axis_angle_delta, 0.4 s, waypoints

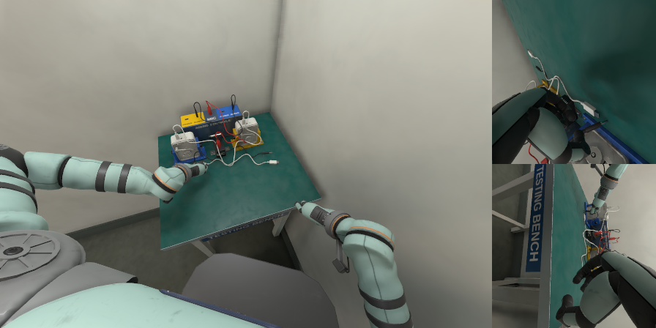R 353 -109 861, 49 -13 -86, 36 93 7, 12, tips 15 22 91, 15 57 92, 5 36 62. L 444 310 849, 65 56 -51, -49 82 29, 9, tips 14 -24 90, 15 -55 92, 5 -36 62. Base. Head 14 49. Camera 120 20 1381, 56 16 -81, 24 -97 -2

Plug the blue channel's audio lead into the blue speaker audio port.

right position: 0.0 0.0 0.0; thumb: 0.0 0.0 0.0; index: 0.0 0.0 0.0; middle: -0.1 0.0 0.0
left position: 0.3 0.1 -0.8; rotation: 0.12 0.25 -0.96 2.6; gripper: 0.9; thumb: 0.0 0.0 0.0; index: 0.0 0.0 -0.1; middle: 0.0 0.0 0.0
base: 0.0 0.0 0.0
